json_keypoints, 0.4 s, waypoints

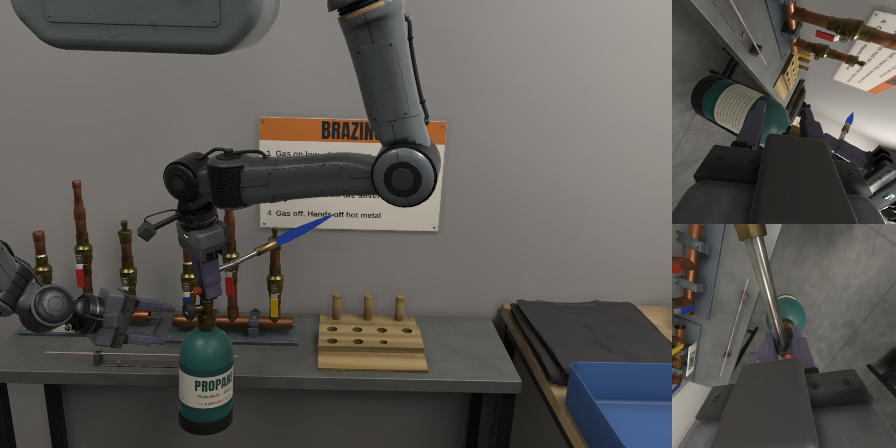R 134 -16 995, 8 -9 -99, -75 -66 0, 24. L 139 79 913, 62 -68 -39, 32 -23 92, 50. Base. Camera -892 -335 1472, 94 9 -32, 10 -99 3
{"right": {"points": [124.1, -4.6, 1114.5, 150.2, -1.1, 995.4, 117.3, -30.1, 995.4]}, "left": {"points": [64.4, 160.4, 960.2, 150.0, 70.5, 945.4, 127.3, 86.8, 881.1]}, "base": [0.0, 0.0, 0.000]}

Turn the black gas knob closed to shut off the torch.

{"right": {"points": [124.5, -4.0, 1117.9, 141.5, -7.9, 998.7, 126.2, -21.3, 998.7]}, "left": {"points": [29.5, 151.4, 964.7, 110.5, 56.3, 969.6, 108.3, 76.9, 902.5]}, "base": [0.1, 0.0, 0.000]}
